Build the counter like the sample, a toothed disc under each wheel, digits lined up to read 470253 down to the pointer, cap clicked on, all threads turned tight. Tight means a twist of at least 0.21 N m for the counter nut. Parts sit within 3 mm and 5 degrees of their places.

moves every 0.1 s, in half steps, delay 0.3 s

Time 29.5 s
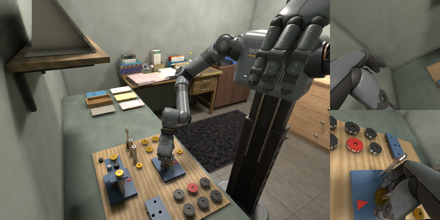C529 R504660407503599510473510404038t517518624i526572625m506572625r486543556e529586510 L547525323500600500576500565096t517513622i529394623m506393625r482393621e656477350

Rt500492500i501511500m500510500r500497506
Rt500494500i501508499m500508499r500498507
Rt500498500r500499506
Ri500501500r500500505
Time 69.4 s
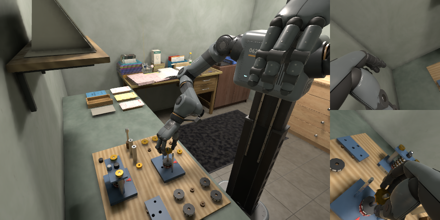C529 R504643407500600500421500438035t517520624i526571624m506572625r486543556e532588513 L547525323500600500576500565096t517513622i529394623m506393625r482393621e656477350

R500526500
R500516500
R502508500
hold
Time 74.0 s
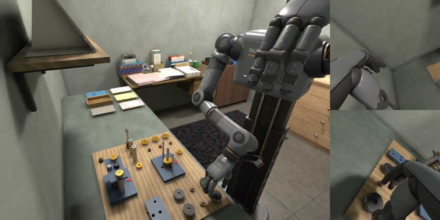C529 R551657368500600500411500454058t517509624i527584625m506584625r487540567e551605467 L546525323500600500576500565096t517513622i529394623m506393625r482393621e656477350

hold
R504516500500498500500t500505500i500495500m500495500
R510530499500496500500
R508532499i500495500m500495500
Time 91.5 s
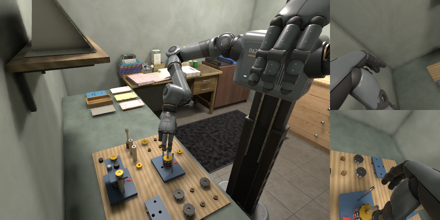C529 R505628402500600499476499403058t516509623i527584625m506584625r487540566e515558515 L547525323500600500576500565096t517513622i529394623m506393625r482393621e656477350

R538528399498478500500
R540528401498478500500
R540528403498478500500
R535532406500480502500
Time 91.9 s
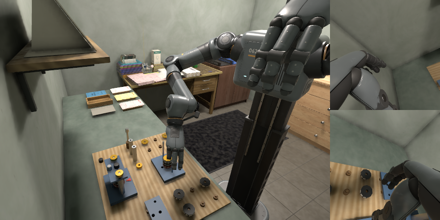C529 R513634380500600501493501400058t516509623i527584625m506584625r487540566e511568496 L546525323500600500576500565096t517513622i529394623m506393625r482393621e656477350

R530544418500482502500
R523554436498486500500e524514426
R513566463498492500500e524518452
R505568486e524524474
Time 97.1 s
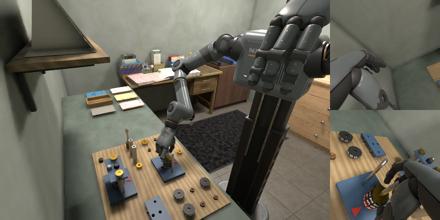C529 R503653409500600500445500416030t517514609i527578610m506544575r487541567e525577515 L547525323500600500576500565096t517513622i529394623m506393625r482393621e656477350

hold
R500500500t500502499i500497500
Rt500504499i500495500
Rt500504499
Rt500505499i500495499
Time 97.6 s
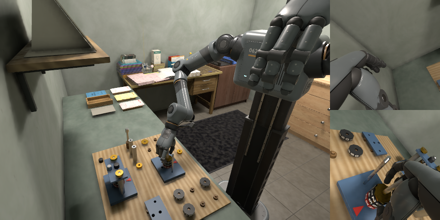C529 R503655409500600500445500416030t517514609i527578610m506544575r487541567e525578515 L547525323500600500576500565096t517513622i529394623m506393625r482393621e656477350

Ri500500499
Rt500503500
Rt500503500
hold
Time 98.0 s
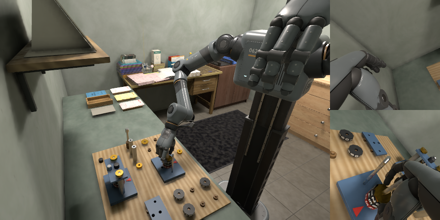C529 R503654409500600500445500416023t517519608i526574609m506544575r487541567e525578515 L547525323500600500576500565096t517513622i529394623m506393625r482393621e656477350

Rt500503500
hold
Rt500502500
Rt500498500i500499500
Rt500500499i500497499m500500498r500500498
Rm500500497r500500497
Ri500497499
Rt500501500m500500497r500500497
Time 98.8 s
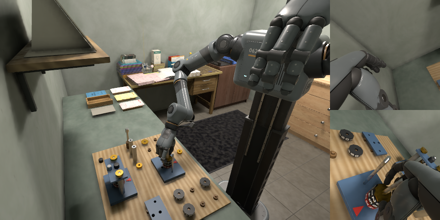C529 R503655409500600500445500416020t517523608i527575609m506544575r487541567e525578515 L547525323500600500576500565096t517513622i529394623m506393625r482393621e656477350

Ri500497500m500500497r500500497
Rm500500497
Rm500500497r500500497
Rm500500497r500501498
Ri500497499
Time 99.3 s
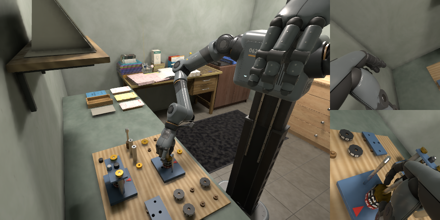C529 R503655409500600500445500416020t517523607i526574609m506544571r487541563e525578515 L547525323500600500576500565096t517513622i529394623m506393625r482393621e656477350

hold
hold
R500500500500504498500
R500498500500508498500
R500498502500510500500t500502499
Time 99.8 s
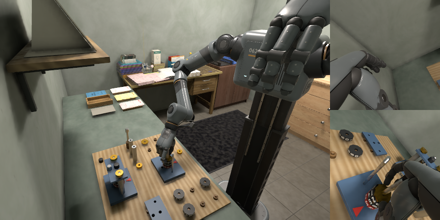C529 R503654409500600500445500416020t517523607i526574609m506544567r487542560e525578515 L547525323500600500576500565096t517513622i529394623m506393625r482393621e656477350

R500498500500510500500
R500500500500506500500
Rt500502500
hold
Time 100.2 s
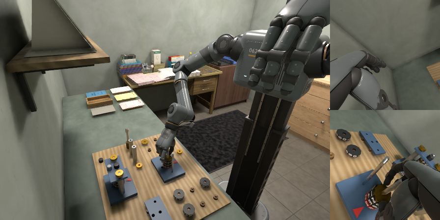C529 R502654409501600500441500419020t517522607i526574609m506544567r487542560e526579515 L547525323500600500576500565096t517513622i529394623m506393625r482393621e656477350

hold
Rt500501500i500499500
R500498500t500500499i500501500
Rt500499500
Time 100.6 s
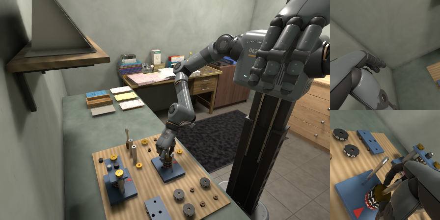C529 R503654409501600500439500421020t517522607i526574609m506544567r487542560e526580514 L547525323500600500576500565096t517513622i529394623m506393625r482393621e656477350

Rt500498500i500502500
Rt500494501i500505502m500500502r500499502
Rt500493501i500504501m500500505r500499504
Rt500494501m500500506r500499505
Rm500500505r500500504
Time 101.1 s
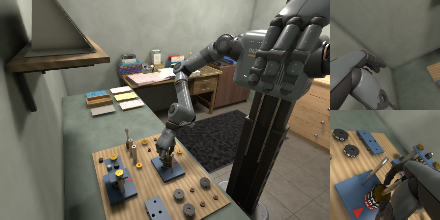C529 R502654409501600500439500421021t517522607i527575609m506544567r487542560e526580514 L547525323500600500576500565096t517513622i529394623m506393625r482393621e656477350

Rm500500503
R502500502r500500503
hold
hold
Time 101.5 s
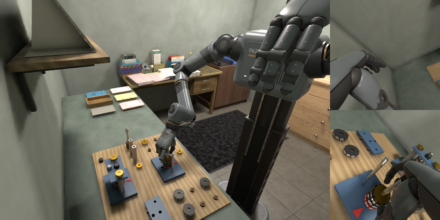C529 R502654409500600500439500421030t517515608i527579610m506544573r487541564e526580514 L547525323500600500576500565096t517513622i529394623m506393625r482393621e656477350

R500490500r500499501
R500476500
R500456502r500499500
R502438502
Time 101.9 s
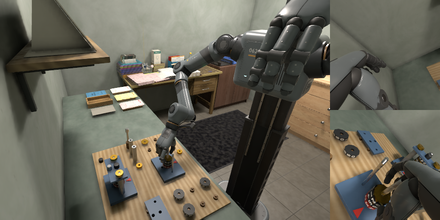C529 R503654409501600500439500420030t517515608i527579610m506544574r487541566e526580515 L547525323500600500576500565096t517513622i529394623m506393625r482393621e656477350

R500428500r500500499
R500426500
R500434500m500500501
R502448500
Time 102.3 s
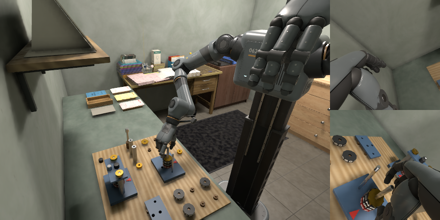C529 R503645409500600500439500421030t517515608i527579610m506544574r487540567e524575516 L547525323500600500576500565096t517513622i529394623m506393625r482393621e656477350

R500468500r500500501
R500486500
hold
hold
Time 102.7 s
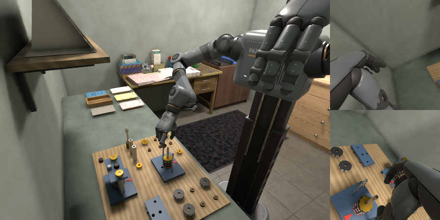C529 R503631409500600500439500421030t517515608i527579610m506544575r487540566e522569518 L547525323500600500576500565096t517513622i529394623m506393625r482393621e656477350

hold
Rt500499501i500501502m500500501
Rt500496507i500507509m500501512
Rt500487513i501517514m500515534
Rt500477512i502522511m500538545
Rt500478507i501517505m500558537
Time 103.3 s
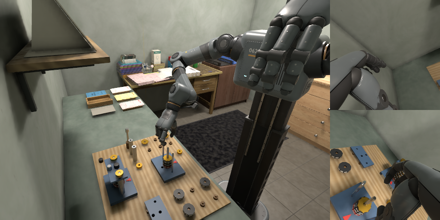C529 R503629409501600500439500421030t517514609i527579610m506544575r487540567e521568518 L547525323500600500576500565096t517513622i529394623m506393625r482393621e656477350

Rm500545517
Ri500504499m500527502
Rt500498499m500513499
hold
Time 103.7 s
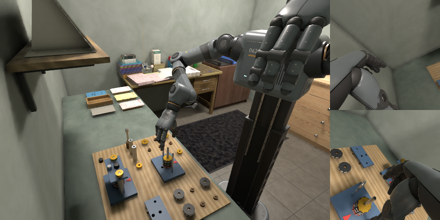C529 R503629409501600500439500421079t517494623i529602624m506576622r487540567e521568518 L547525323500600500576500565096t517513622i529394623m506393625r482393621e656477350

Rt500505501i500499500m500498500
R505502484500494500500t500512502i500495500m500489500
R513508463500486502500t500517502i499490500m500488500
R523514438500474502500t500515500i499490499m500488500
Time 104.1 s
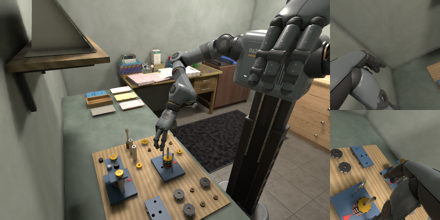C529 R503629409501600500439500421096t517488622i529603624m506606625r487540567e521568518 L547525323500600500576500565096t517513622i529394623m506393625r482393621e656477350

R531518414500464500500t500511500i499491499m500488500e477522428
R536520400500458500500t500504500i500496500m500494500e474520414
R536520398500458500500t500503500i499494500m500495500e479518410
R538520401500458500500t500504500i500498500m500499500r500500499e483514406
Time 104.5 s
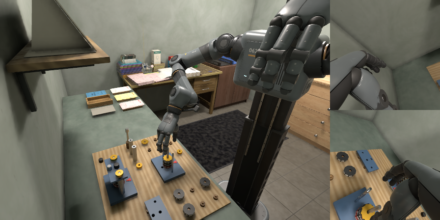C529 R505631402500600500448500414073t517503624i528593625m506594625r487540567e519571512 L547525324500600500576500565096t517513622i529394623m506393625r482393621e656477350

R538520403498458500500t500501500i500499500e487506403
R536522402498458500500i500499500
R535524404498460502500t500504500i500497500m500497500r500500499
R530532416500464502500t500499500m500498500r500500501
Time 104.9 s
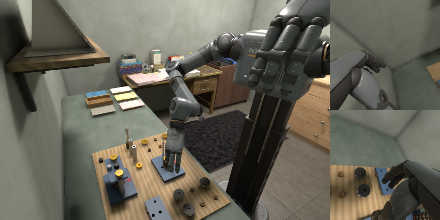C529 R513636380500600501477501403061t517509624i527586625m506586625r487540567e514575492 L547525323500600500576500565096t517513622i529394623m506393625r482393621e656477350

R525546430500470500500t500499500i500499500r500500501
R516558453498480500500t500498500
R508566479498492500500
R502560496
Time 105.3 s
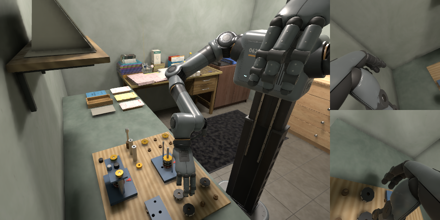C529 R520642359499600501508501400056t517511624i527584625m506584625r487540566e514575471 L547525323500600500576500565096t517513622i529394623m506393625r482393621e656477350

R500546502 L498498504
R500526502
R500512502500500500500 L502500500
L502500498
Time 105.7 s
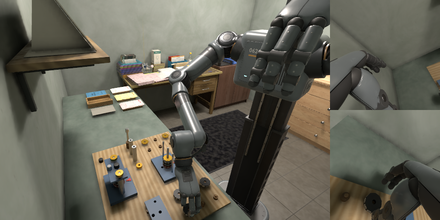C529 R522655353500600500517501401058t517510624i527584625m506584625r487540567e519578461 L547525323500600500576500565096t517513622i529394623m506393625r482393621e656477350

hold
Rt500501500i500499500m500499500 L500500500
R500510500t500505500i500495500m500495500
R500524500
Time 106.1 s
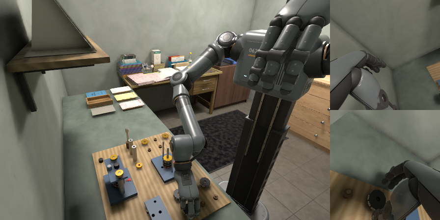C529 R522658353500600500517500401058t517510624i527584625m506584625r487540567e520580460 L547525323500600500576500565096t517513622i529394623m506393625r482393621e656477350

R502530500i500495500m500495500
R500526500t500504500i500495500m500495500
R500516500t500504500i500495500m500495500
Rt500504500i500495500m500495500
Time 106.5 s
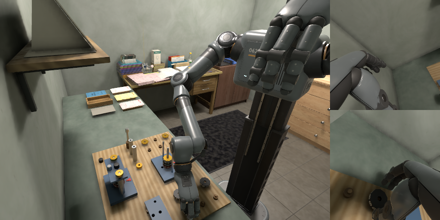C529 R522661353500600500517500401051t517513624i527581625m506581625r487540567e521580459 L547525323500600500576500565096t517513622i529394623m506393625r482393621e656477350

Rt500504500i500495500m500495500
Rt500499500i500498500m500495500
Rt500501500m500499500
Rt500506499i500497499m500498499r500500499
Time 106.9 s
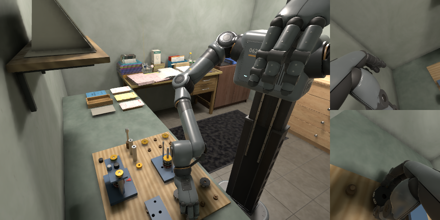C529 R522665353500600500517500401042t517517624i526575625m506575625r487540567e522582458 L547525323500600500576500565096t517513622i529394623m506393625r482393621e656477350

Rt501511498i500496499m500497498r500500497
hold
Rt501510499i500495500m500495499r500500497
Rr500500497
